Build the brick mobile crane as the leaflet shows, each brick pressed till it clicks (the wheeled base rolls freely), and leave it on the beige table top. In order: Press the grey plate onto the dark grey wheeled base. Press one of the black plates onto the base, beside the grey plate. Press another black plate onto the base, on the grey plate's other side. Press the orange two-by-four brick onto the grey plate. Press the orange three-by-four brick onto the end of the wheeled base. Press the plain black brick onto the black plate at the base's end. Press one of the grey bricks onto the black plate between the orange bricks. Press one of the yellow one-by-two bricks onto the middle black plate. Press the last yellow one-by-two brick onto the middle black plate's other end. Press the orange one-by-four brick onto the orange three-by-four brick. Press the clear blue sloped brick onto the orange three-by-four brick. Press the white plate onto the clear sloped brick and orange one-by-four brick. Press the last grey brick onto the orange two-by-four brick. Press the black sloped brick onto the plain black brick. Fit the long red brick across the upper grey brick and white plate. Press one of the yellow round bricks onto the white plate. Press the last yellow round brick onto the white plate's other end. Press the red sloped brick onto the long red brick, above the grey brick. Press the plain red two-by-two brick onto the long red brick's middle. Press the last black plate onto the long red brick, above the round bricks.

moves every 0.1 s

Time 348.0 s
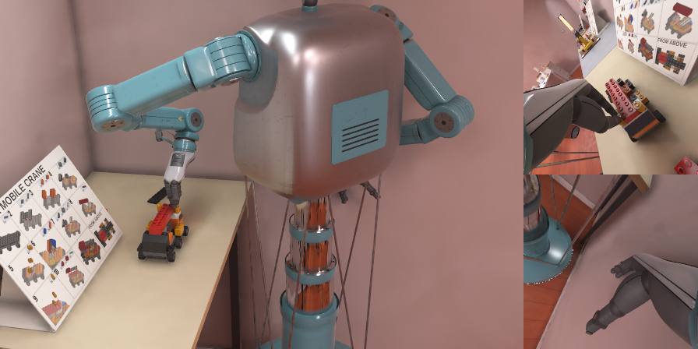C527 R574751698541591495423537551096t515488623i521606624m504606625e622664648 L440720639500600501517500599000t516459623i516444625m506456574e408643613

L500499499t499505502
L500494499
L500489499t498504501
L505485503t499501500
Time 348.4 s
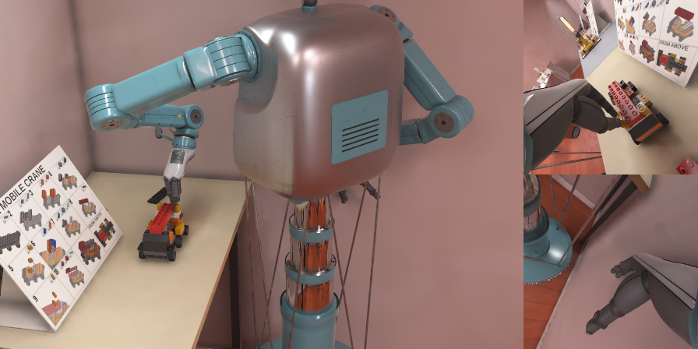C527 R574751698541591495423537551096t515488623i521606624m504606625e622664648 L440717638500600501517500599000t515464625i516444625m506456574e408642613

L514486509t500499499e501498516
L517490511e502499521
L510495507
hold
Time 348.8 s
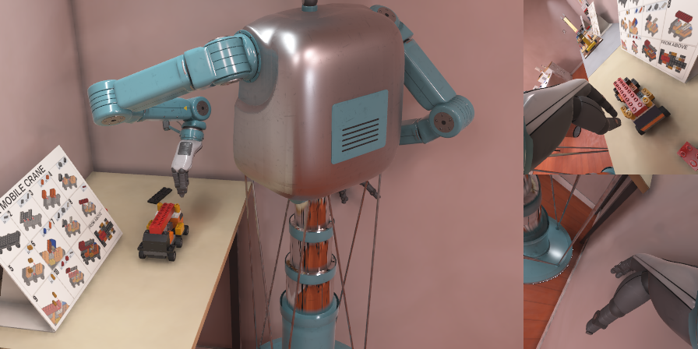C527 R574751698541591495423538551096t515488623i521606624m504606625e622664648 L445713642500600500517500599000t515463624i516444625m506456574e408641619

hold
hold
hold
hold
hold
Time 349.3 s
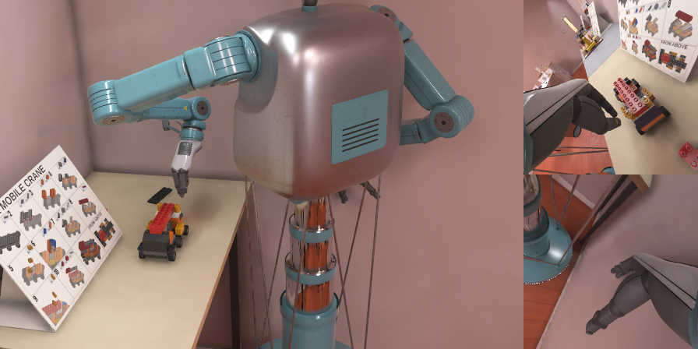C527 R574751698541591495423537551096t515488623i521606624m504606625e622664648 L445713642500600500517500599000t515463624i516444625m506456574e408641618

L498490504t500504500i499496500e498491505
L497481511500498500500t500509500i499490500e495483509
L494483519500485498500t500515500i499485500e496484506
L491492526500471497500t500517500i499483500
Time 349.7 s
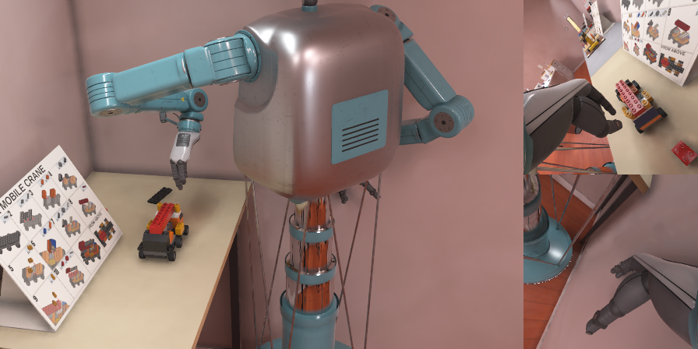C527 R574751698541591495423537551096t515488623i521606624m504606625e622664648 L444708646501600501509499600009t515470624i515436625m507456574e407637621

L488497534500463497500
L486499539500461496500i500493500
L486500543501460496500
L486500543502460497500
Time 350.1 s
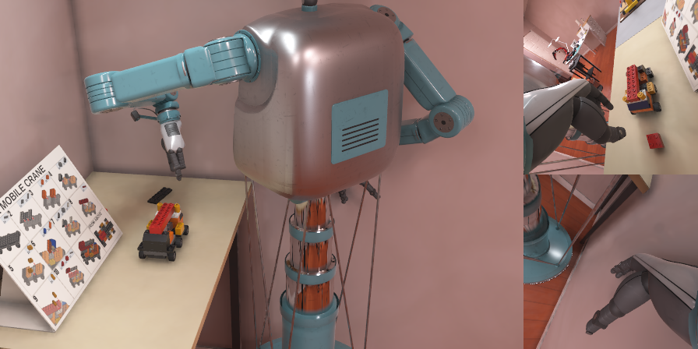C527 R574751698541591495423537551096t515488623i521606624m504606625e622664648 L438707661505600502455500589027t515482624i515424625m507456574e407636622

L486500543503460497500
L485500542503460498500
L485501541504460498500
L485501539504460499500
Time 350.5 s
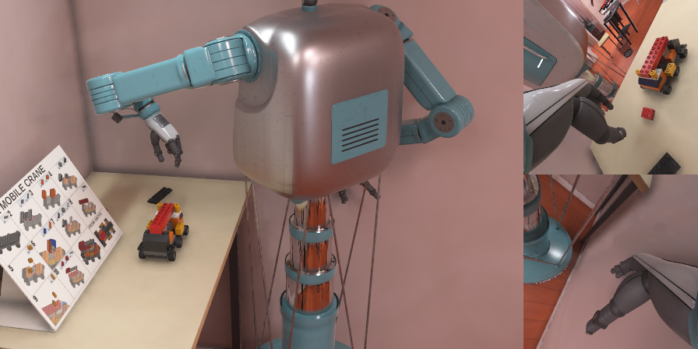C527 R574751698541591495423537551096t515488623i521606624m504606625e622664648 L431707679506599509413500550028t515483624i515423625m507456574e407637624

L481504529504460499500
L476507517504460499500
L470510503504460500500
L466513493504460501500
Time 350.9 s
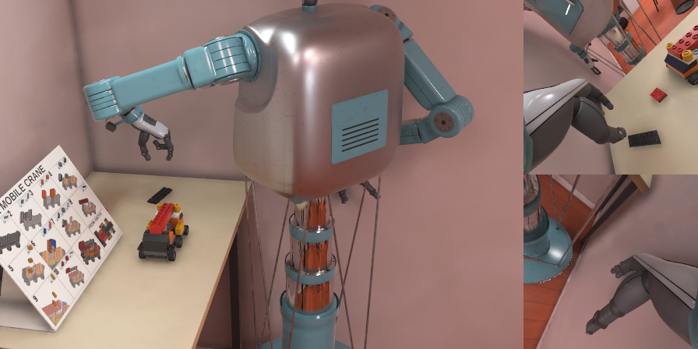C527 R574751698541591495423537551096t515488623i521606624m504606625e622664648 L421710687499599515400500494028t515483624i515423625m507456574e407639617

L463515486505460501500
L462515483504460502500
L462515482504460502500
L462516483503461503500
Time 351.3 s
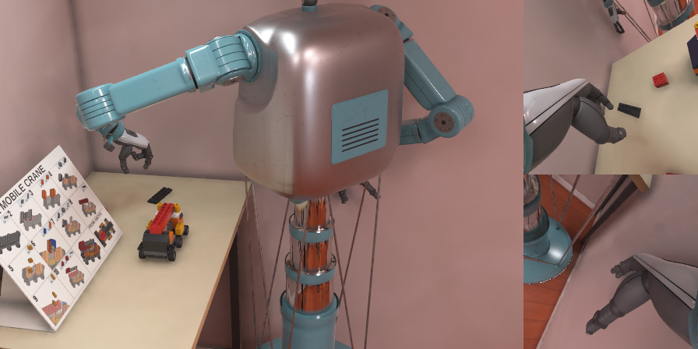C527 R574751698541591495423537551096t515488623i521606624m504606625e622664648 L405715680488598517420500440028t515483624i515423625m507456574e407637600

L462516483503461503500
L464515484503461503500
L469513486502467503500
L475510489501474503500
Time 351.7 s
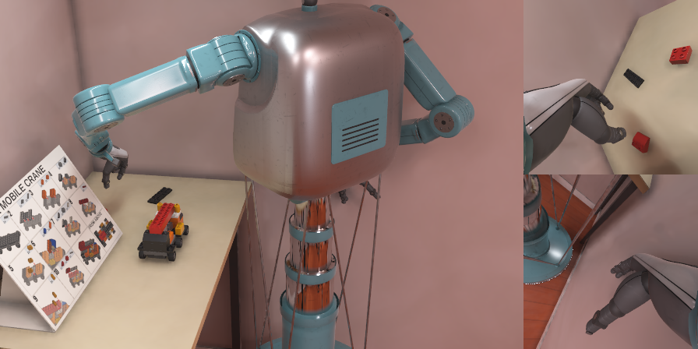C527 R574751698541591495423537551096t515488623i521606624m504606625e622664648 L391721674477597511457500410028t515483624i515423625m507456574e408635591

L478509491500477503500
L483507494500480502500
L488505496501485501500
L493504498501489501500e505512494
